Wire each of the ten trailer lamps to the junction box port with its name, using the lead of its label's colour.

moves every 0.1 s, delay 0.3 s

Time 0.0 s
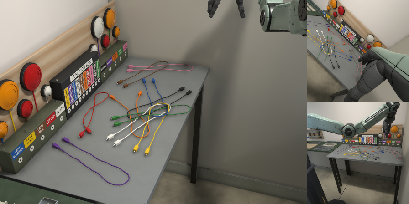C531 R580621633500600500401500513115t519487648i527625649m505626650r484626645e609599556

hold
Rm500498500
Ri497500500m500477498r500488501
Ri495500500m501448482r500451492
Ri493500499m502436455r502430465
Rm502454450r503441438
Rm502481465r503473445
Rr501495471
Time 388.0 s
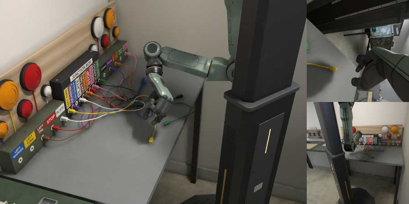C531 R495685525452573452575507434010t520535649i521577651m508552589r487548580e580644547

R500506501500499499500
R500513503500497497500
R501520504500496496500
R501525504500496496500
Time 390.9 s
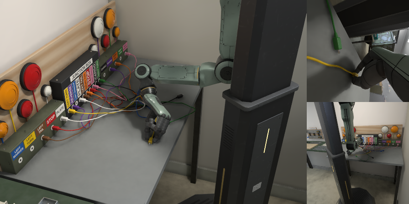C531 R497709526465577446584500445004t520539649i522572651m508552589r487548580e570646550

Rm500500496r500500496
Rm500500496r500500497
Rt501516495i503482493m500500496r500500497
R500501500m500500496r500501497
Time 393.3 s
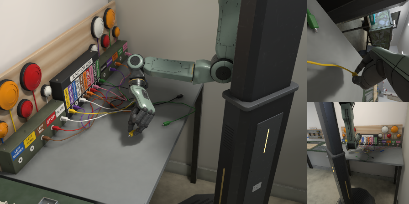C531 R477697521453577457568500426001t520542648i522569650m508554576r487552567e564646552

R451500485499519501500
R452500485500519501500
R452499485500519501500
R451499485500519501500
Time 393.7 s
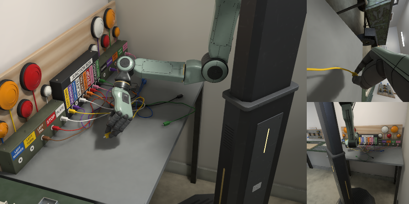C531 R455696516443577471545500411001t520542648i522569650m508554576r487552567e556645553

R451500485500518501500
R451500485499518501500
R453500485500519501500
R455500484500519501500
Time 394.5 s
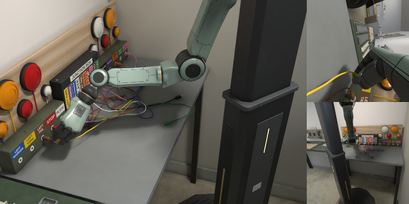C531 R412696506437577506490500400001t520542648i522569650m508554576r487552567e531641547

R484509499500504501500
R492507501500502500500
R497504501
hold
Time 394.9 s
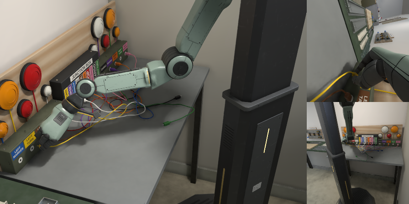C531 R397699502438577518473500404001t520542648i522569650m508554576r487552567e519635542

hold
hold
R499500497500502500500
R498500494500505501500
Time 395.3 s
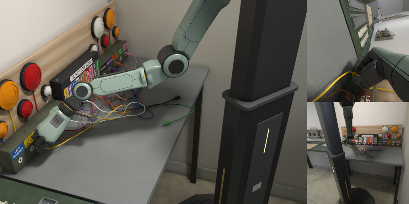C531 R395701503439577519471500404001t520542648i522569650m508554576r487552567e517634541

R496500493500506501500
R495501494500505500500
R495500497500503500500
R496501500
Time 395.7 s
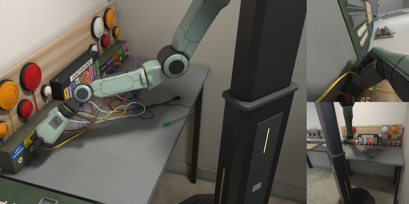C531 R394701501439576521467500406001t520542648i522569650m508554576r487552567e516634540

R495499501
R494499502
R494500502
R493500502
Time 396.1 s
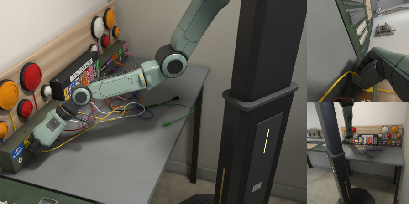C531 R393702500440577524463500407001t520541648i522569650m508554576r487552567e515632539

hold
R494500502
hold
hold
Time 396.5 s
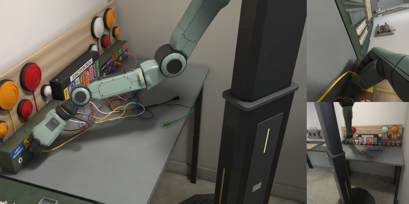C531 R393701500441577523463500407001t521541648i522569650m508554576r487552567e514632538

hold
R496500502
R497499501
R500500500
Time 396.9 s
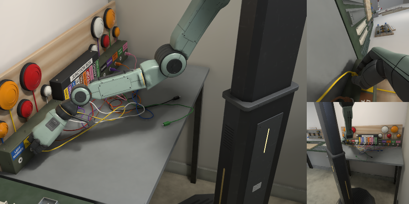C531 R393702500441577523463500407001t521541648i522569650m508554576r487552567e514632538

R503500499
R504500499
R505499498
hold
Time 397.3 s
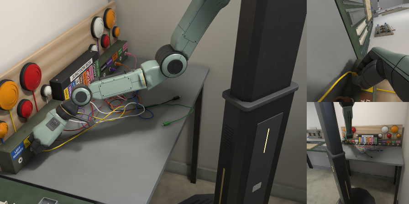C531 R393701500440577524463500407001t520541648i522569650m508554576r487552567e515632539

hold
hold
R498502501500500499500
R496503501499499498500
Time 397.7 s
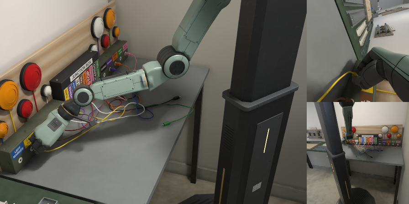C531 R395701499440576524463500407001t520541648i522569650m508554576r487552567e516633539

R495502501499498498500
R494501502
R494500502500499499500
R495499501
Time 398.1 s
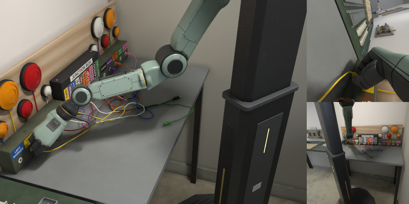C531 R393702500441578522464500407001t520541648i522569650m508554576r487552567e515633539

R494499502
R493499502
R493498502
hold
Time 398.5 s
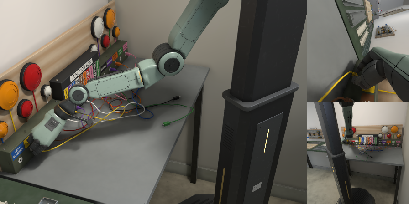C531 R392702500442579521466500406001t520541648i522569650m508554576r487552567e512631539

R494498503500501501500
hold
hold
hold
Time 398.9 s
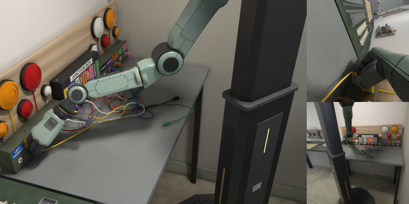C531 R392702500442579521466500406001t520541648i522569650m508554576r487552567e511630538

hold
hold
hold
hold
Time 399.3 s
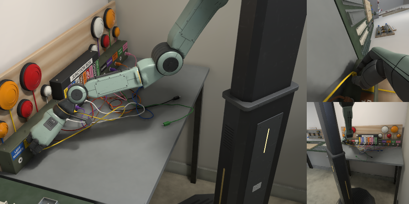C531 R392702500443579521465500406001t520541648i522568650m508554576r487552567e511630539

hold
Rt502522492i503480492
R495499501t502523492i503479491
R494499502
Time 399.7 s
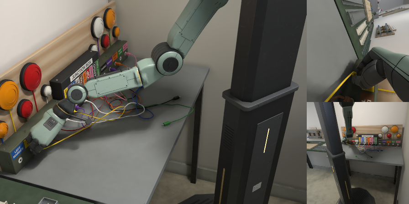C531 R391702500443579521465500406001t520541648i522568650m508554576r487552567e511630539

R493499502
R493499503
R492499503
R492499503
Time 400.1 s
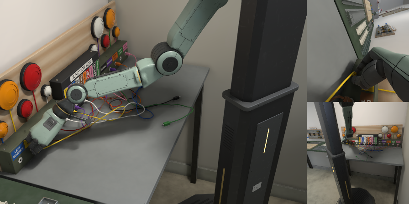C531 R391702500443579521465500406001t521541648i522568650m508554576r487552567e510630539

R492500503
R495500502
hold
hold
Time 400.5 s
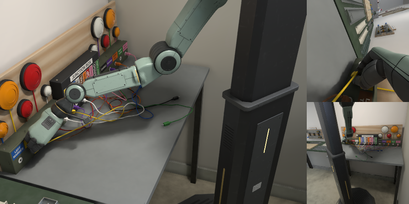C531 R389702501443579521465500406001t520541648i522568649m508554576r487552567e509629539

hold
hold
hold
hold
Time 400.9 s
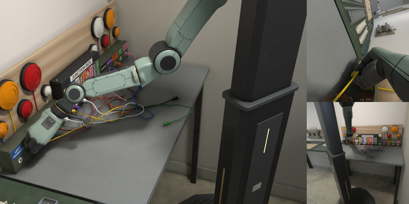C531 R389702501442579522465500406001t520541648i522568649m508554576r487552567e509629539

R495499501t502525491i504479492
Rt502526490i504478491
R495499502i503477490
R494499502
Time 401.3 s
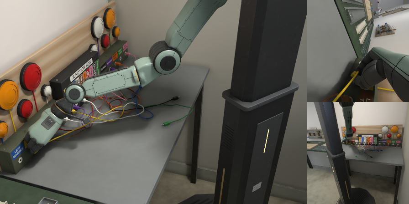C531 R389702501442579522465500406001t520541648i522568649m508554576r487552567e509629539

Rt502526490
R494499502
hold
hold
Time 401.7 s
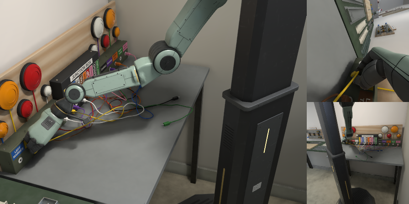C531 R389702501442578522465500406000t521542648i522567649m508554576r486552567e508629538

hold
R495499502
R497499501
R499499500
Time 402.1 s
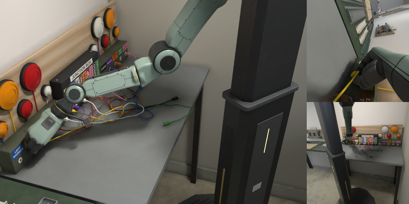C531 R389702501442578522465500406000t521542648i522568650m508554576r486552567e508629538

R502499500
R503499500
R503500499
hold
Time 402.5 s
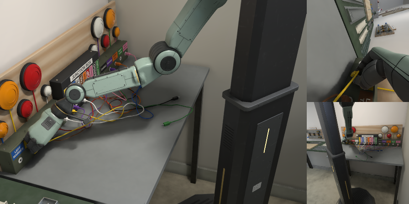C531 R389702501442578522465500406000t520542648i522568650m508554576r487552567e509629539

hold
R501500500
hold
hold
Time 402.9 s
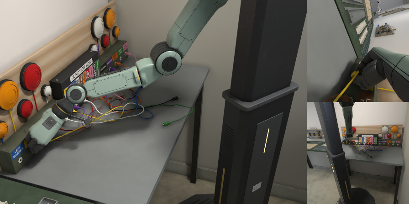C531 R390702501442578522465500406000t518542648i522568650m508554576r487552567e510630539

R503499500t506525491i504476490
R506499499
R511498498501498501500
R516497497501497502500
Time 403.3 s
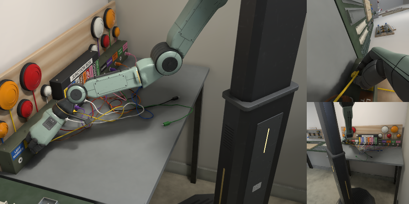C531 R390702501442578522465500406000t518542648i522568650m508554576r487552567e511630539

R523498496500495502500
R527499493500491501500
R529501489500487501500
R530502487500485501500
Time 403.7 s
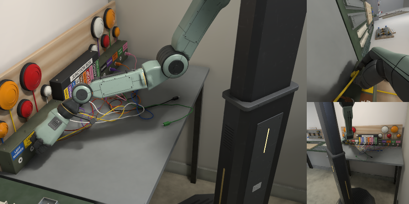C531 R396701499440577520468500405000t519542648i524569650m508554576r487552567e516633539

R530503487500484500500
R528505487500483499500
R525506488500484499500t506525490
R522506489500486500500
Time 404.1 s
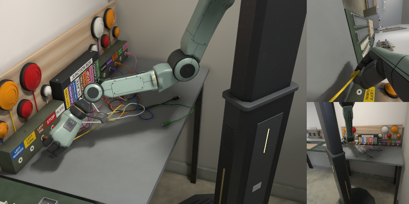C531 R409701494436576508487500401000t519543648i524569650m508554576r487552567e526638542

R518508492500488500500
R514509495500491499500
R510508497499495499500t507524491
R507508499499497499500
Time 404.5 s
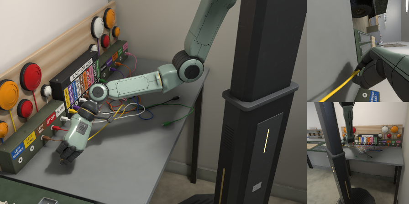C531 R419704488435576494510501400000t519543648i524569650m508554576r487552567e530640543

R505507501500498500500
R504508501
R503508500500499499500
R503507500t506518494i502481493
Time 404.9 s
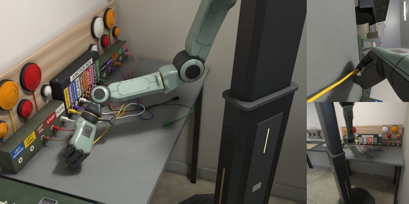C531 R423707486436576489518500402000t520543648i524569650m508554576r487552567e531640544

Rt502506498i500493498
Rt501500500i500501500
R502507500t501499500
Ri500501500
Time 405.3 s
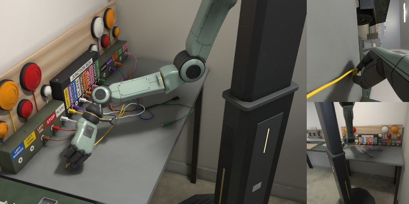C531 R424707486436576488519500402000t519543648i524569650m508554576r487552567e532640544

Rt501500500i500501500
Rt501498500i500503500
Rt501495500i499508500m500499504r500498503
Rt501494500i498508500m500499507r500497507
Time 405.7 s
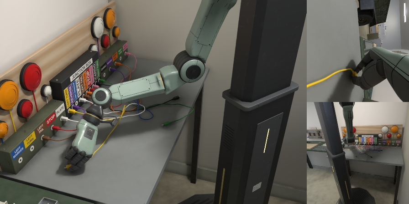C531 R425709486437577488519500402003t519540648i523570650m508554576r487552567e532640544

Ri498508500m500500507r500497508
Rt500499501i498505500m500500504r500498508
R500499500i499500500m500500503
R500497500i499497500m500500503r500500503
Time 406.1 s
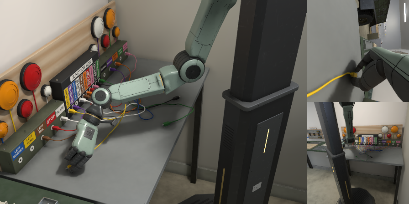C531 R425709486437577488519500402011t520535648i522578650m508553581r487549572e532640544

R500495500r500500502
R500491500500499500500m500500503
R500484501500496500500i500499500m500500503
R499478502500494500500
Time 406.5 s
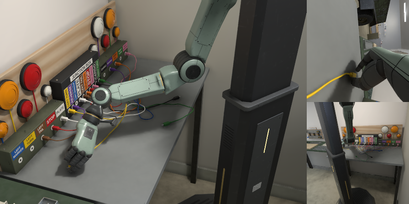C531 R425709486437577488519500402012t520535649i521579650m508553585r487548579e532640544

R499480502500494500500m500500502
R499485501500494500500
R499492500
hold
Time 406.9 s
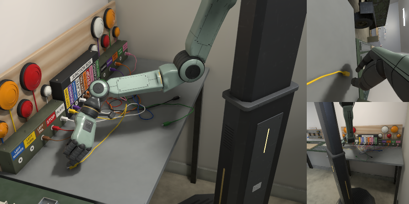C531 R425701487438577484525500403011t520535649i521578650m508553588r487548580e531640544

hold
hold
R501500501500498500500
R501499502500495500500
R501498503500491500500
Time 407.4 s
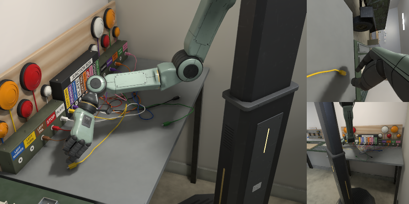C531 R424698487438577481529500404011t520535649i521577650m508552589r487548580e530640544

R502498504500488500500
R502499505500485500500
R502500506500483500500
R502501505500484499500
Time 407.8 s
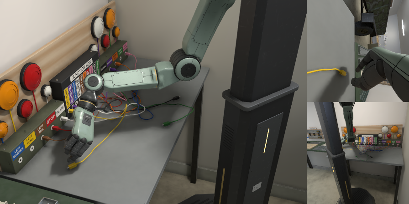C531 R425698487440576475538500408011t520535649i521577650m508552589r487548580e528639545

R502502504501486499500
R501501503500490500500
R500500501500494500500
R501500501
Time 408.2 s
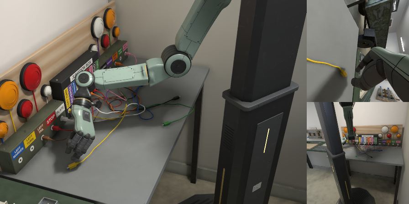C531 R427698489448576462559500419011t520535649i521577650m508552589r487548580e520636545

hold
hold
hold
R500505500
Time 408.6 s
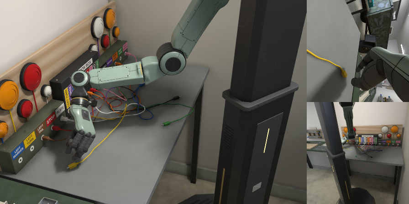C531 R427698489451576458565500424011t520535649i521577650m508552589r487548580e515633546

R500511500500501500500
R500517500
R500520501500502500500
R501518501
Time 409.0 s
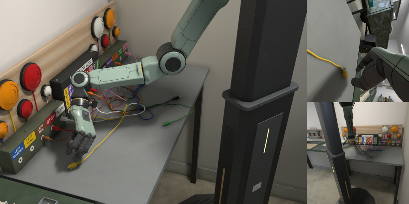C531 R427700489451576458565500424011t520535649i521577650m508552589r487548580e515633546

R501513501
R500508500
R500505500
hold
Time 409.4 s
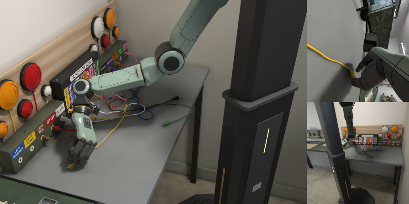C531 R427708490450577459564500423011t520535649i521577650m508552589r487548580e514633545

hold
Rt499503500i500498500
R500500500t500506500i501494500
Rt500506500
Rt500506500i501494500
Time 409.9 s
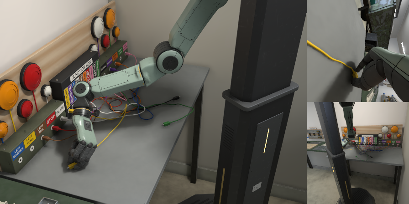C531 R427709490450576459563500423011t520535649i521577650m508552589r487548580e513632545

Rt500506500i501494500
Rt500502499i500498499
Rt501508497i501492497m500500499r500500499
Rt501515495i502486495m500500496r500500496
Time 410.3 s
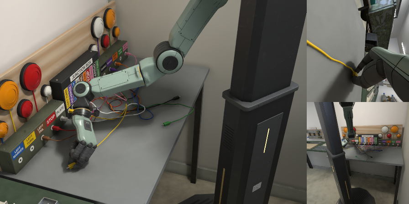C531 R427709490450576459563500423002t520541649i521572651m508552589r487548580e512632545

Rt502518494i503483494
R500500500i503483494m500500496r500500496
R500501500t502518494i503482494m500500496r500500497
Rm500500496r500500497
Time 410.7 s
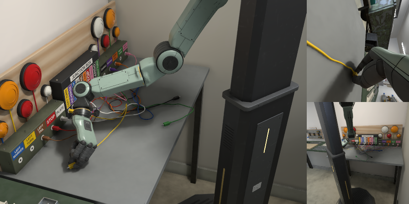C531 R427709490450576459563500423000t519542649i522570650m508553588r487548578e512632545

Rm500500496r500501497
R500497500t503518494m500500496r500501497
R500491500
R500482500m500500497r500501497
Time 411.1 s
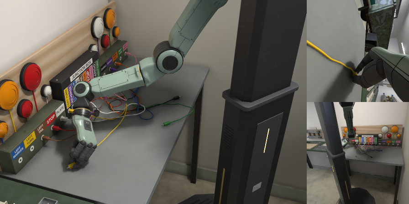C531 R427709490450576459563500423000t519543649i522570650m508553582r487548574e512632545

R501477500
R501480500m500501498r500501498
R500488500
R499494500500500499500m500501499r500502499
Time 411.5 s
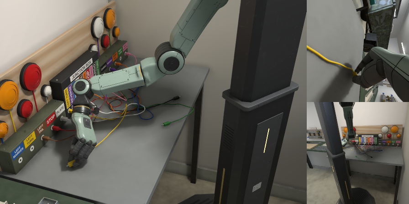C531 R427705490450576459563500423000t519543649i522570650m508553578r487549570e514633545

hold
hold
hold
hold
